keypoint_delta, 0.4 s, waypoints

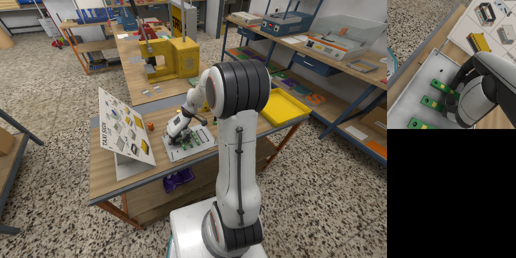R -67 694 509, 13 99 6, -92 14 -37, 2, tips 25 50 154, 26 83 157, 9 64 89, -14 61 79, -31 59 72. Base. Head -17 48. Camera 712, 0 75 66, 100 0 0

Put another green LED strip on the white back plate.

R500500500504499501496500498t500498500i500503500m500500501r500500500l501500500 B500500500
